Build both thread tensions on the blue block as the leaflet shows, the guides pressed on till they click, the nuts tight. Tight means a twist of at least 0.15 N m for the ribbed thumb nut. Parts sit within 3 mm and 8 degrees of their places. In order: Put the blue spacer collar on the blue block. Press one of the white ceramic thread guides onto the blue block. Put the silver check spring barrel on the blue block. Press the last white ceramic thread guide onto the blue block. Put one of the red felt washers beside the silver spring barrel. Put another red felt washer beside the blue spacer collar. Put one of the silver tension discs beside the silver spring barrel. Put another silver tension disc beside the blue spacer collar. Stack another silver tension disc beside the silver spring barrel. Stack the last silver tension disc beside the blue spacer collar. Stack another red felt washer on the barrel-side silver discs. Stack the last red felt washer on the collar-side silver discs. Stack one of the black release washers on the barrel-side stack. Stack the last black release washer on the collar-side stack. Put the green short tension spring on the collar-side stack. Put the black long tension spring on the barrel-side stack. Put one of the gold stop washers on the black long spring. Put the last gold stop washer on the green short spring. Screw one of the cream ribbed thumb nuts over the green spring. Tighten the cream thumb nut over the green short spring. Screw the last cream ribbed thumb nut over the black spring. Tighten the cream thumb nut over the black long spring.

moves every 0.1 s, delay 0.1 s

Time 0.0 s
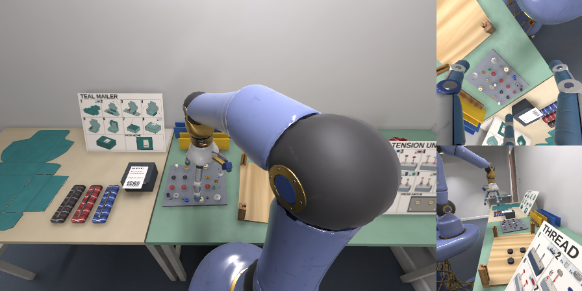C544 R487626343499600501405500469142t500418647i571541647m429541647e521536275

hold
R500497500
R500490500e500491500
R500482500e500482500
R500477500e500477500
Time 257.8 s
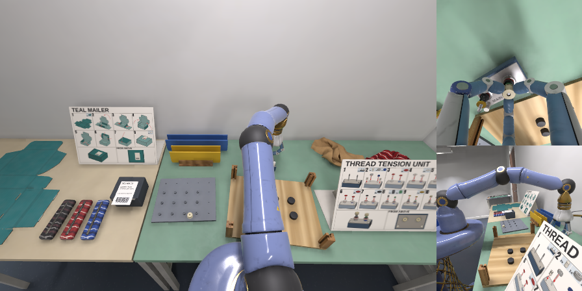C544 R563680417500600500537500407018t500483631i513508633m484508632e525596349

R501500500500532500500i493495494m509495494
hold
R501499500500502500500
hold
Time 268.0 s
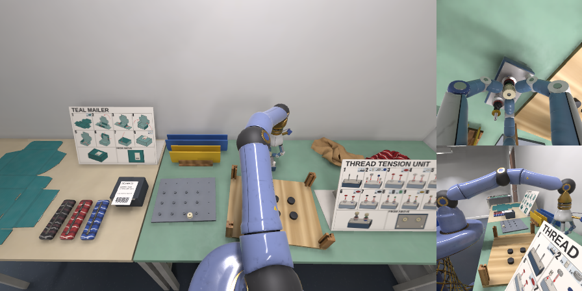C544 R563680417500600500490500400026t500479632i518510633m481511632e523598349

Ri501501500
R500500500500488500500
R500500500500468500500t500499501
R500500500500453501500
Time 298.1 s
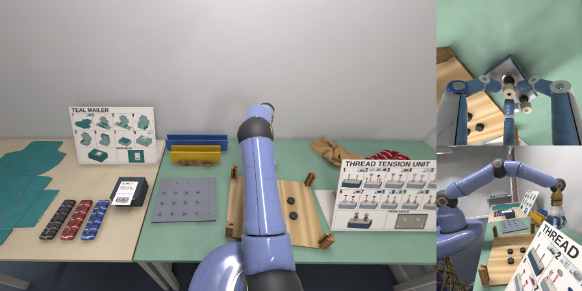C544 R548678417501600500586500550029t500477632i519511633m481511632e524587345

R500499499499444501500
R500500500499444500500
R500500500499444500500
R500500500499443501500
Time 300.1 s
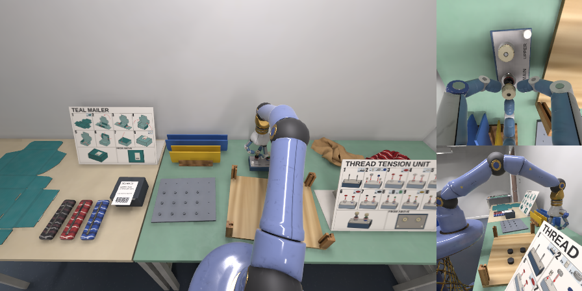C544 R548678417500600500443500418029t500477632i519511633m481511632e544585342

Rt500505501i496497500m504498501
Ri496497500
Rt500504500i495497500m505497500
Rt500499499i495497499m505497499
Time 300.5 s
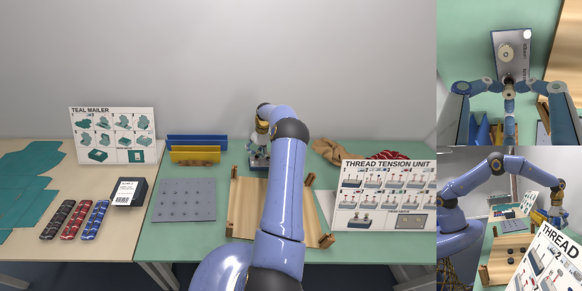C544 R548678417500600500443500418021t500481633i516509633m484510633e544585342

Rt500501498i498499498m503498498
Rt500504497i495497496m505497496
Rt500507496i492496493m508495493
R500500500500503500500i491495494m509495494
R500500500500522500500m508495494
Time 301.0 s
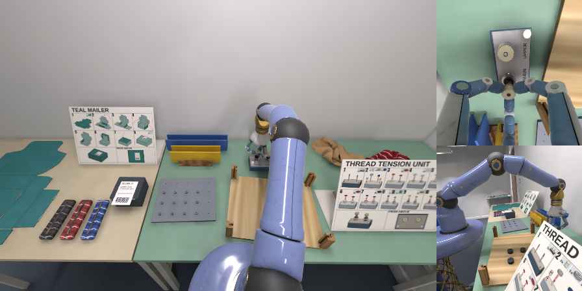C544 R548678417500600500442500418018t500482632i514508632m485508632e544585342

R500500500501543500500
R500500500501553500500
R501500500500555499500
R501500500500556499500
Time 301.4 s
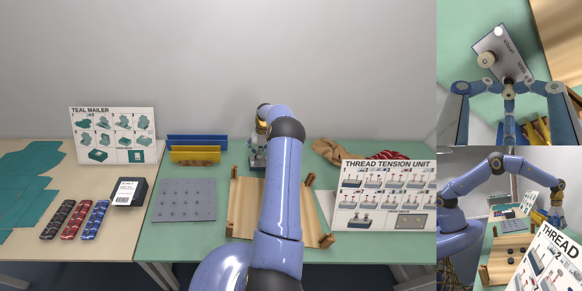C544 R548678418500600501406500465018t500482632i514508632m486508632e542585342

R500500499500556500500
R501500499500556500500
R501500500500556500500
R501500500500555499500
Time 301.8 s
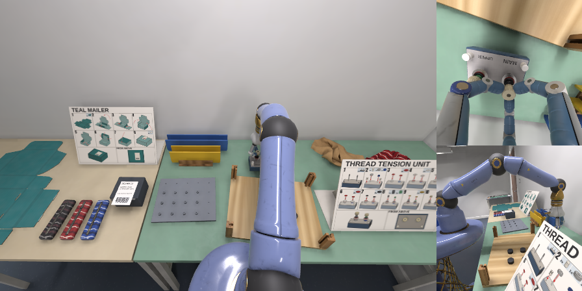C544 R548679418500600500410500544018t500482632i514508632m485509632e537585343

R501500499500555499500
R501500499500556499500e485501502
R501500499501556499500
R501500499501555499500
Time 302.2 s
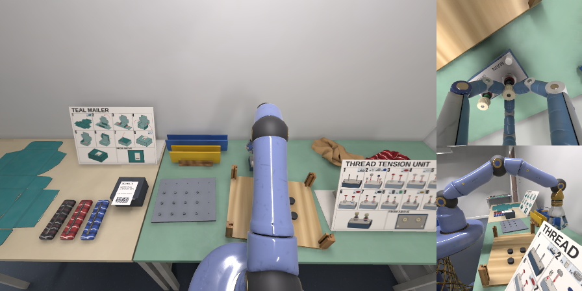C544 R548679418500600500470500595018t500482632i514508632m486509632e532585344

R501500499501555500500
R501500499500556500500
R501500499500556500500
R500500499500555499500
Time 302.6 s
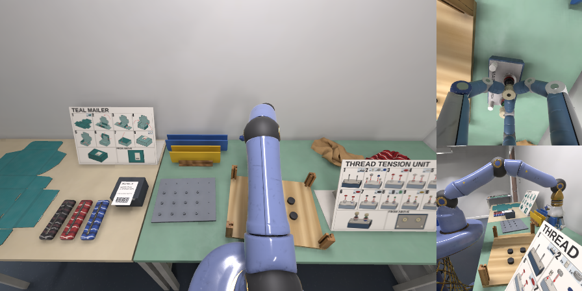C544 R548679418500600500548500588018t500482632i514508632m486509632e527586345

R500500499501555499500
R500500499501556499500
R500499499501556500500
R501500500500555500500
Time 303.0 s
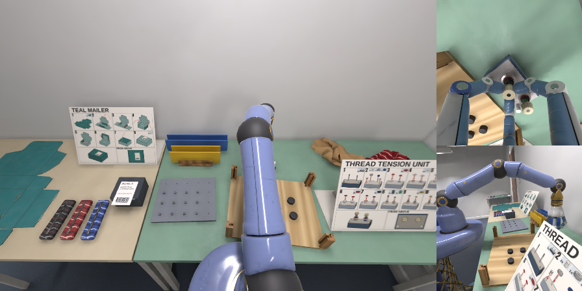C544 R548679418500600500597500526018t500482632i514508632m486509632e523587346

R501500500500555499500
R500499500500556499500
R500499500501552499500
R500499500501533500500
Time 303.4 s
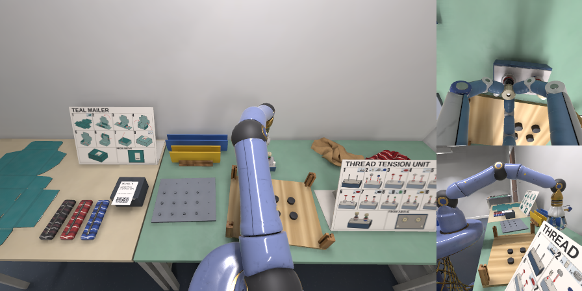C544 R548679417500600500586500449018t500482632i514508632m485508632e519590346

R500499500500513500500
hold
hold
Rt500504498i494496496m506496496
Rt500501500i498499499m502498499
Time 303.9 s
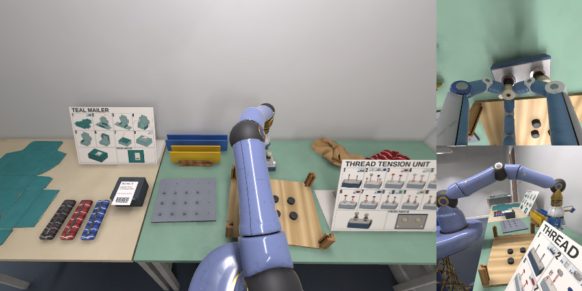C544 R548679417500600500574500433018t500482632i514508632m485508632e518590347

Rt500499500i501500500m499500500
Rt500499500i501501500m499501500
Rt500498499i501501499m499501499
Rt500498499i502501499m499501499
Rt500497500i502501500m498501500
Rt500499500m498501500
R500500500500496500500i503501500
R500500500500477500500i502501500m499501500
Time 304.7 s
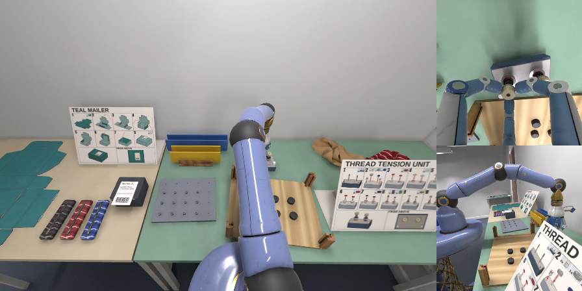C544 R548679417500600500574500433025t500478632i517510632m482510632e518590347

R500500500500457500500t500500501
R500500500500447500500i501501501e506496499
R500500499499445501500
R500499499499445501500
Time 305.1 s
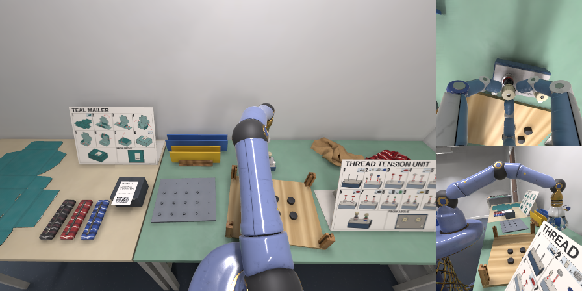C544 R548679418501600500597500478028t500478632i519511632m481511632e520589346

R500499500500444501500
R500500500500444501500
R500500500499445500500
R500499500499445500500
